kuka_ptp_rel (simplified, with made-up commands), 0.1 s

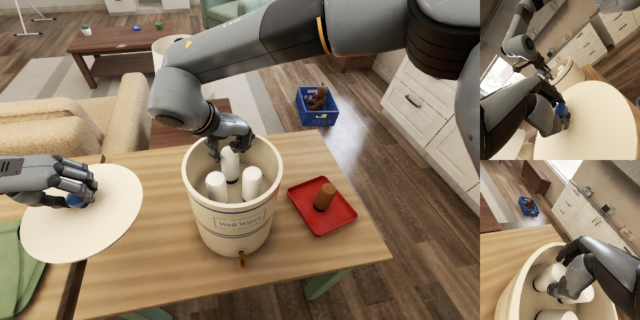R joints 119 21 -107 82 -84 86 -52, 506 57 273, 0 -1 -100, 63 -78 1, 49, tips 17 14 124, 27 79 125, 6 80 125, -13 40 67. L joints -29 51 36 116 -67 85 107, 344 335 290, 19 -25 -95, -34 89 -30, 25, tips 17 -26 123, 25 -67 125, 6 -67 124, -14 -62 121. Torso joints 646. Camera 128 7 678, 65 4 -76, 7 -100 0

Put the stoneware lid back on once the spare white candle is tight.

R: PTP_REL {A1 0.24, A2 3.77, A3 0.11, A4 4.98, A5 -4.62, A6 -6.21, A7 -7.34}
R: GRIP(49.6)
L: PTP_REL {A1 0.04, A2 0.05, A3 -0.01, A4 -0.01, A5 0.01, A6 -0.01, A7 0.05}
L: GRIP(10.0)
